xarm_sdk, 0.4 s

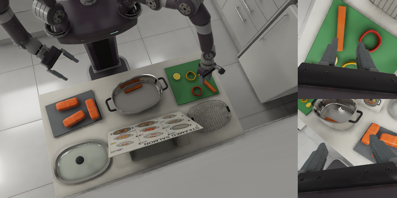R 288 -191 221, 54 59 -60, 71 -70 -5, 94. L 505 494 64, 32 10 -94, 30 -95 0, 42. Base. Camera 818 -42 1128, -28 16 -95, 35 94 6
right.set_servo_cartesian([288.0, -191.4, 221.0, -175.5, -53.1, 42.1])
right.set_gripper_position(850)
left.set_servo_cartesian([505.1, 493.6, 64.3, 179.9, -19.9, 17.5])
left.set_gripper_position(380)
base.move(0.0, 0.0, 0.0)

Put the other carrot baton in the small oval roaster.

right.set_servo_cartesian([288.1, -191.4, 220.9, -175.5, -53.2, 42.1])
left.set_servo_cartesian([511.5, 521.5, 53.8, 180.4, -20.1, 23.6])
